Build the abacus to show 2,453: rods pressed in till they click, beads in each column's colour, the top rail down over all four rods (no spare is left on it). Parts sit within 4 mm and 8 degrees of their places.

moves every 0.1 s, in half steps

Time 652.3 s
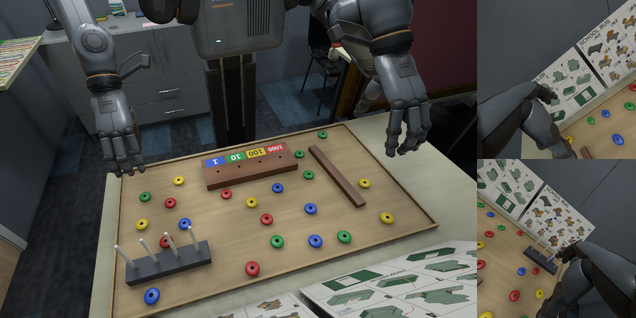C547 R437599351499600499526500403096t517487622i529606624m506607625r482607621e400492435 L563584344500600501474499597096t517513622i529394623m506393625r482393621e596589431

hold
B495500500
B482500500
B466500500
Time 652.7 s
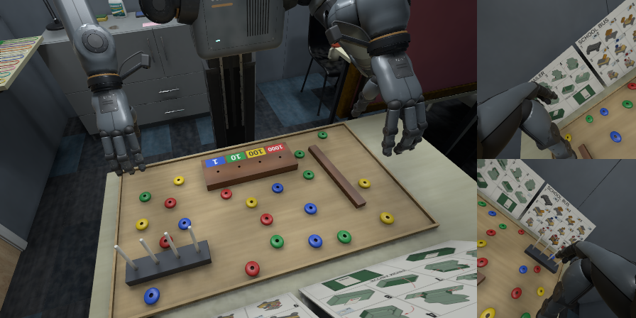C547 R436600355499600500526501403096t517487622i529606623m506607625r482607621e399492438 L563586347499600502474498597096t517513622i529394623m506393625r482393621e595589434

B456500500
B456500500
B464500500
B479500500
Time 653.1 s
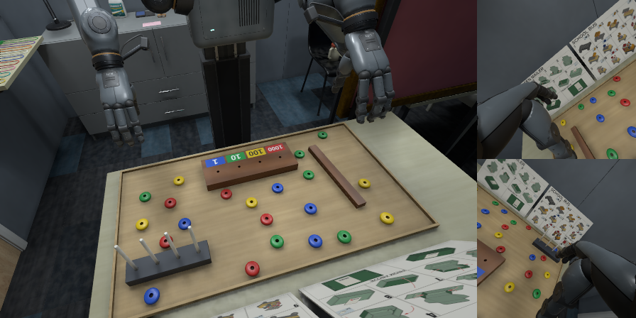C547 R431598375499600499526499403096t517487622i529606623m506607625r482607621e395492455 L557583368500600500474500597096t517513622i529394623m506393625r482393621e591589451

hold
hold
hold
hold
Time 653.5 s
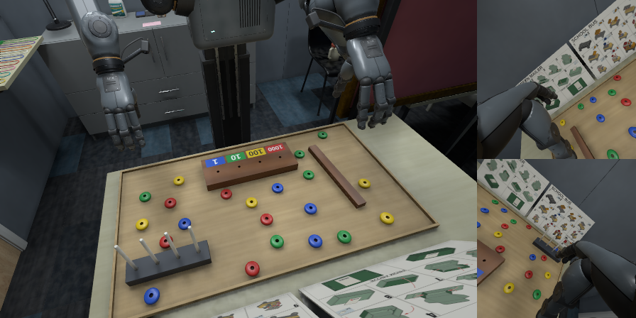C547 R431600372499600500526500403096t517487622i529606623m506607625r482607621e394492456 L558585365499600501474499597096t517513622i529394623m506393625r482393621e590589453

hold
hold
hold
hold
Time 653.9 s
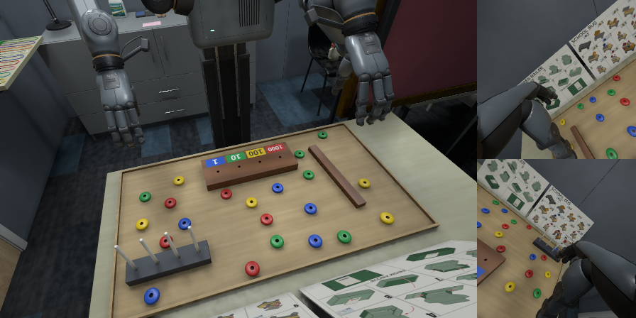C547 R431599373499600499526500403096t517487622i529606623m506607625r482607621e394492457 L558584366500600501474499597096t517513622i529394623m506393625r482393621e590589453

hold
hold
Le488510497
Le465528493
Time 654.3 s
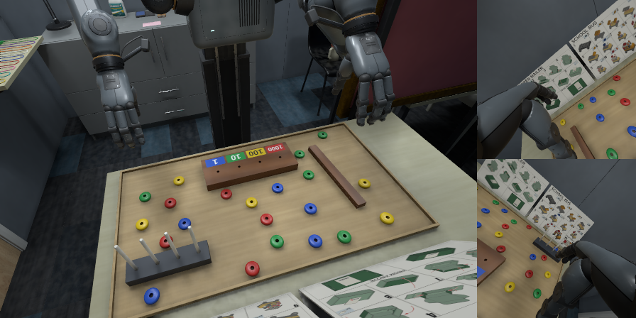C547 R431599374499600499526500403096t517487622i529606623m506607625r482607621e394492457 L558584366500600501474499597096t517513622i529394623m506393625r482393621e589590453

Le445540489
Le439538487
L500500500e439534489
Le437528489
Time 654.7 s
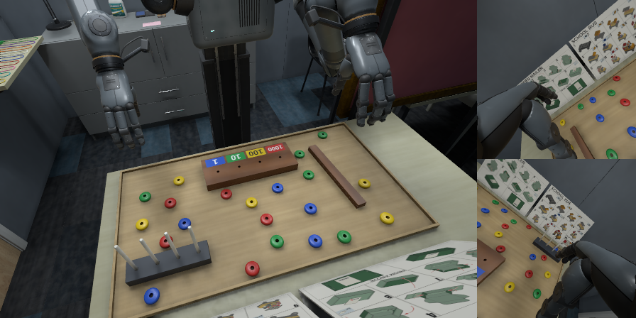C547 R431599373499600500526500403096t517487622i529606623m506607625r482607621e394492457 L557584366499600501474499597096t517513622i529394623m506393625r482393621e577598450

L501500502e440524491
Le462514495
L500502500
hold
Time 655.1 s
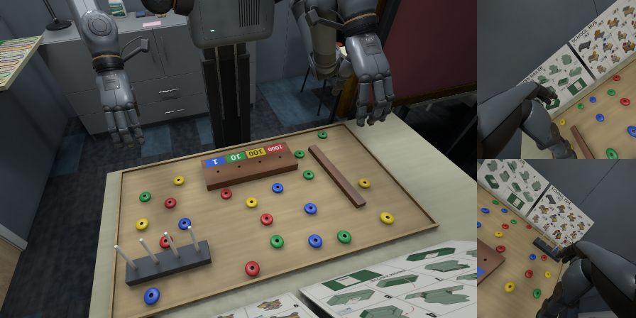C547 R431600373499600500526500403096t517487622i529606623m506607625r482607621e394492456 L557584366499600501474499597096t517513622i529394623m506393625r482393621e568601449

hold
hold
hold
R502500499
R510500492496498499500
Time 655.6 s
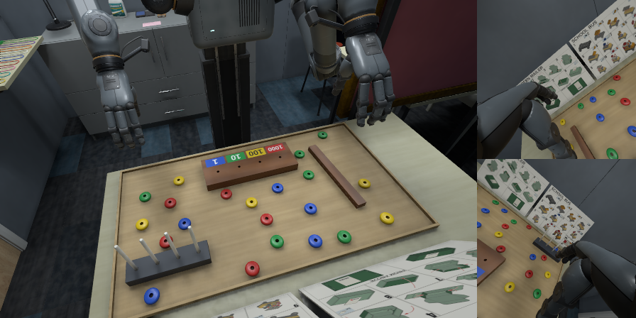C547 R431599373499600500526500403096t517487622i529606623m506607625r482607621e394492456 L557584366499600501474499597096t517513622i529394623m506393625r482393621e568601449

R520498484492496500500
R528496478490496500500e473526485
R536496472490496500500e464538479
R543492469488496499500e459548475
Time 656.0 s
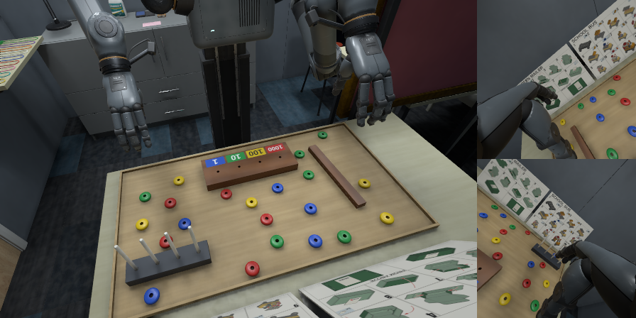C547 R436599369500600494528494404096t517487622i529606623m506607625r482607621e389498453 L558584366499600501474499597096t517513622i529394623m506393625r482393621e568601449

R545488468486496499500e455556474
R547482466484498498500e453568472
R545476468486500499500e453578472
R538472472490502500500e455586474
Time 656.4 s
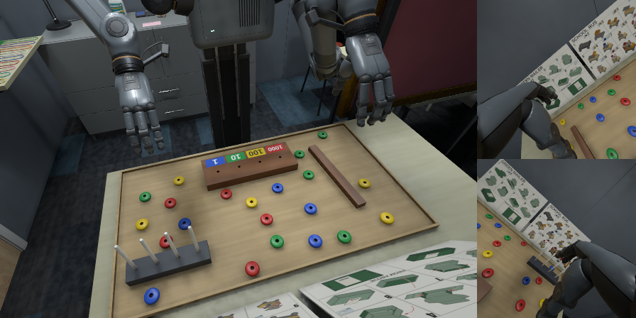C547 R447595361501598483530483406096t517487622i529606623m506607625r482607621e379512447 L558584366499600501474499597096t517513622i529394623m506393625r482393621e568601449

R530470479492504500500
R522470485496506501500
R513472491501506502500e472606479
R503474497506506501500e479606485
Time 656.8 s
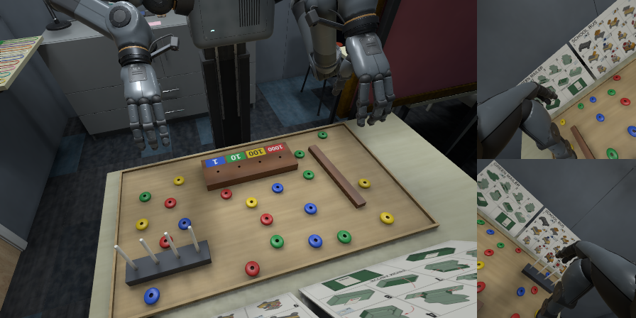C547 R452589357500598480527481406096t517487622i529606623m506607625r482607621e372533442 L558584366499600501474499597096t517513622i529394623m506393625r482393621e568601449

R493480504508506500500e487598493
R487484511512504501500e495594495
R484486515514500501500e501588496
R484490517515500499500e504576499
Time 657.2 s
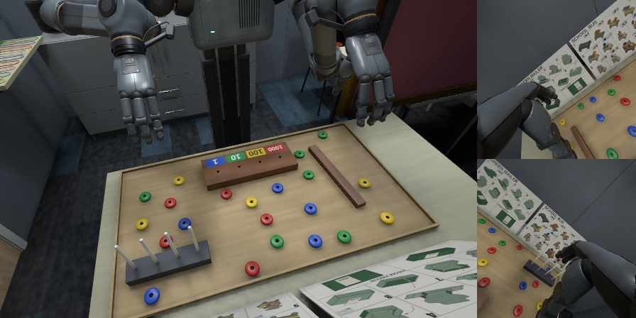C547 R450585359499599489524489404096t517487622i529606623m506607625r482607621e370554441 L558584366499600501474499597096t517513622i529394623m506393625r482393621e568601449

R483496518513498499500e510564500
R483498518512498501500e507558504
R486498515510498500500e508540502
R491498510508498500500e506528499
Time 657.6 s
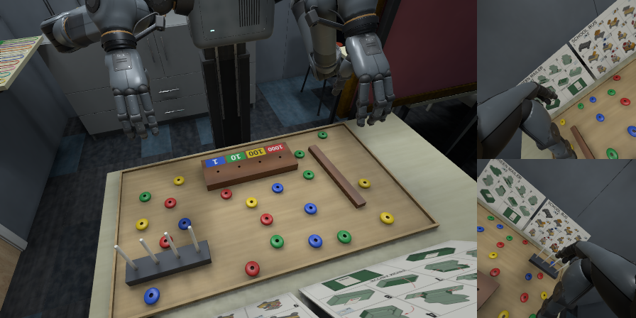C547 R446584363500600498525498403096t517487622i529606623m506607625r482607621e372566442 L557584366499600501474499597096t517513622i529394623m506393625r482393621e568601449

R495500505
R498500501
hold
hold
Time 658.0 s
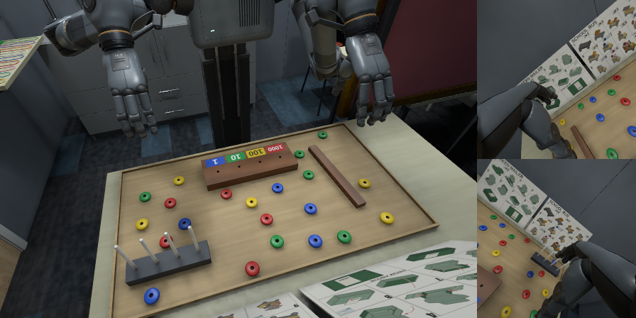C547 R445584364500600500526500403096t517487622i529606623m506607625r482607621e372568442 L558584366499600501474499597096t517513622i529394623m506393625r482393621e568601449

Re502508499
Re514538493
Re530568487
Re541578483
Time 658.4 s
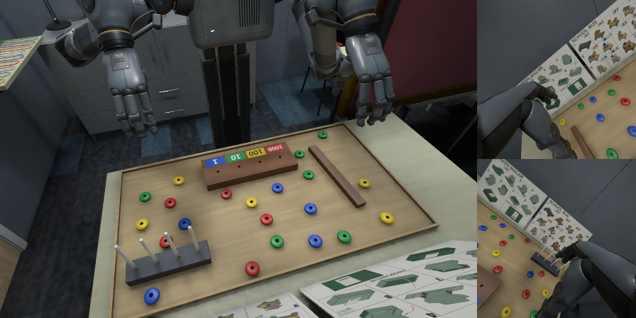C547 R445584364500600500526500403096t517487622i529606623m506607625r482607621e376576440 L557584366499600501474499597096t517513622i529394623m506393625r482393621e568601449

Re549576483
Re554572482
Re560568484
Re563564485
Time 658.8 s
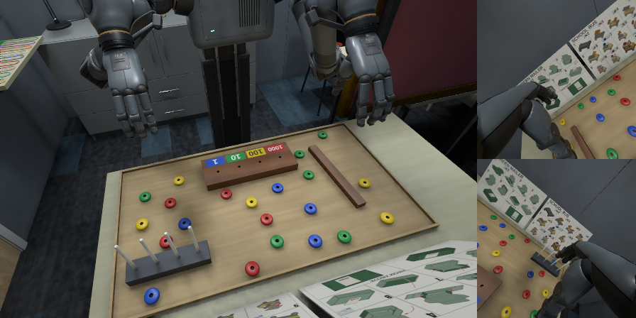C547 R445584364500600500526500403096t517487622i529606623m506607625r482607621e387592437 L558584366499600501474499597096t517513622i529394623m506393625r482393621e568601449

R500498500e567558486
Re569552486
Re573546487
Re575540488
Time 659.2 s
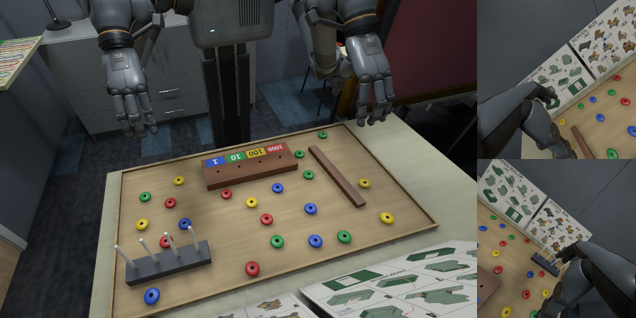C547 R445584364500600500526500403096t517487622i529606623m506607625r482607621e403604434 L558584366499600501474499597096t517513622i529394623m506393625r482393621e568601449

Re554526491
hold
R500500500
hold
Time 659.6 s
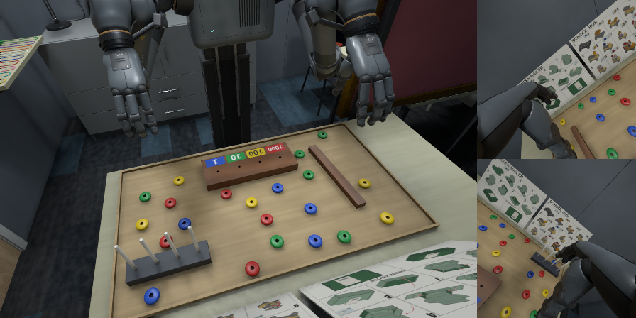C547 R446584364500600500526500403096t517487622i529606623m506607625r482607621e410607433 L558584366499600501474499597096t517513622i529394623m506393625r482393621e568601449

hold
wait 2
Lr501516502
Lr504543493
Lr505563466
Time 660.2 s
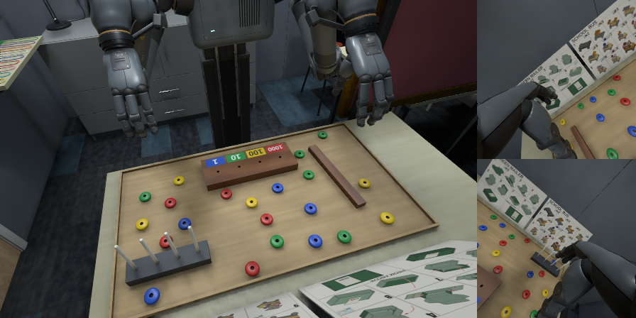C547 R446584364500600500526500403096t517487622i529606623m506607625r482607621e410607433 L558584366499600501474499597096t517513622i529394623m506393625r484410622e568601449

Lr503550448
hold
hold
Lr500501493
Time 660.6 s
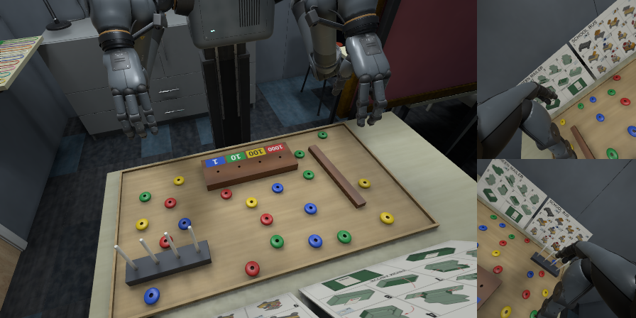C547 R446584364500600500526500403096t517487622i529606623m506607625r482607621e410607433 L558584366499600501474499597096t517513622i529394623m506393625r487460573e568601449

Lr500500495
hold
Rr501485501
Rr504457493
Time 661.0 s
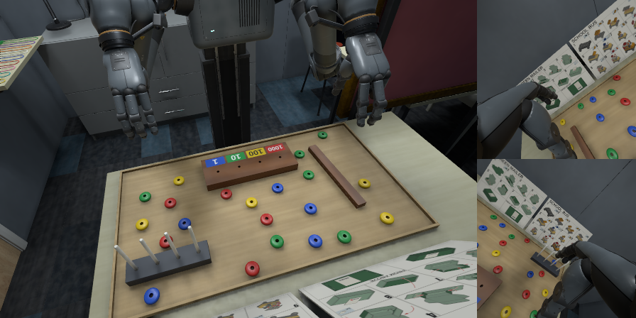C547 R446584364500600500526500403096t517487622i529606623m506607625r482604621e410607433 L558584366499600501474499597096t517513622i529394623m506393625r487460567e568601449

Rr505437466
Rr503449449
Rr501475456
hold
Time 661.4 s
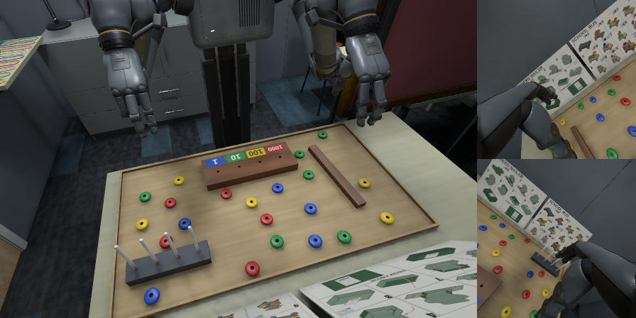C547 R446584364500600500526500403096t517487622i529606623m506607625r487540576e410607433 L558584366499600501474499597096t517513622i529394623m506393625r487460567e568601449

Rr500500492
Rt500501501i500499501m500498500r500501496
R496500484500502500500t500507502i499493501m500493500e489490495
R493500463500506500500t500511502i499489501m500488500e473476485
